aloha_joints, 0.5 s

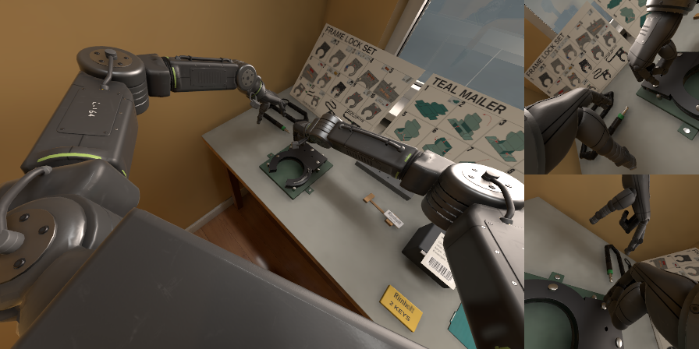R joints 75 7 -98 70 51 -38 42, 599 107 846, 9 8 -99, 77 63 12, 0, tips 18 37 68, 14 40 104, 5 37 62, -9 33 56, -19 32 50. L joints 91 44 -110 75 107 -35 -17, 633 221 892, 0 0 -100, -76 65 0, 81, tips 13 11 103, 20 -89 104, 6 -90 105, -9 -33 55, -18 -33 50. Torso joints 711. Base. Camera 119 30 1367, 49 22 -84, 40 -91 0
[1.582, 0.769, -1.926, 1.307, 1.862, -0.607, -0.304, 1.00, 0.013, 0.011, 0.103, 0.020, -0.089, 0.104, 0.006, -0.090, 0.105, -0.009, -0.033, 0.055, -0.018, -0.033, 0.050, 1.312, 0.128, -1.714, 1.215, 0.883, -0.663, 0.733, 0.00, 0.018, 0.037, 0.068, 0.014, 0.040, 0.104, 0.005, 0.037, 0.062, -0.009, 0.033, 0.056, -0.019, 0.032, 0.050, 0.711, 0.000, 0.000, 0.000]

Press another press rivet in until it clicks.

[1.581, 0.769, -1.926, 1.307, 1.863, -0.607, -0.305, 1.00, 0.012, 0.011, 0.103, 0.020, -0.089, 0.104, 0.006, -0.090, 0.105, -0.009, -0.033, 0.055, -0.018, -0.033, 0.050, 1.276, 0.108, -1.720, 1.126, 0.901, -0.603, 0.676, 0.00, 0.018, 0.037, 0.068, 0.015, 0.039, 0.104, 0.005, 0.037, 0.062, -0.009, 0.033, 0.056, -0.019, 0.032, 0.050, 0.711, 0.000, 0.000, 0.000]
